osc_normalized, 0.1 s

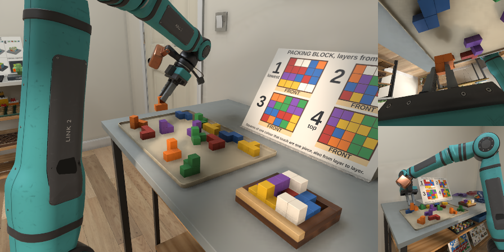R 574 225 94, -60 21 -77, -37 -93 3, 21. Camera -19 -463 321, 68 64 -35, 68 -73 0

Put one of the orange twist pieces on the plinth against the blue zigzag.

[-0.026, -0.074, 0.013, -0.063, 0.013, -0.199, 1.00]
